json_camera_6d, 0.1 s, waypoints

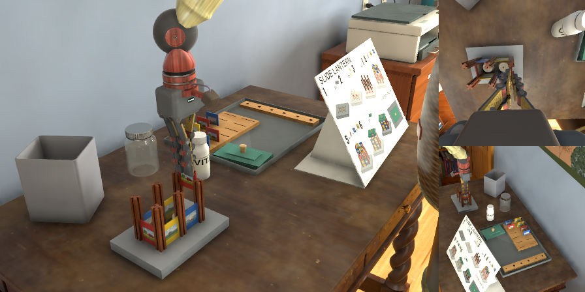R -69 39 978, 4 89 45, 62 -37 69, 2. Base. Camera 629, -3 -89 -45
{"arm": {"position": [-0.069, 0.039, 0.978], "rotation": [-0.780, -0.253, 0.573, 0.625, -0.374, 0.686], "gripper": 0.002}, "base": [0.000, 0.000, 0.000]}

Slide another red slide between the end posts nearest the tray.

{"arm": {"position": [-0.068, 0.047, 0.982], "rotation": [-0.779, -0.250, 0.575, 0.626, -0.373, 0.685], "gripper": 0.016}, "base": [0.000, -0.001, 0.001]}
